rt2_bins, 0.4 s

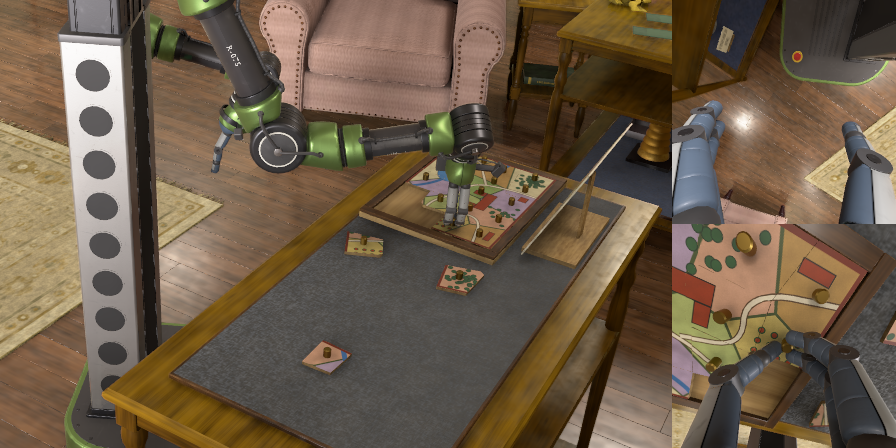R 571 -114 838, 0 0 -100, 1 -100 0, 3, tips 0 -11 146, 12 11 146, -12 9 147. L 128 221 739, 16 0 -99, -99 0 -16, 126, tips 0 75 145, 12 -74 147, -12 -74 147. Base. Camera 345 -1796 1826, 0 85 -52, 100 4 6

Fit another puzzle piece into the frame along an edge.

0 127 128 127 128 128 128 230 128 123 128 128 134 129 128 133 128 128 128 128 128 128 128 0 128 128 128 128 128 128 128 128 128 128 128 128
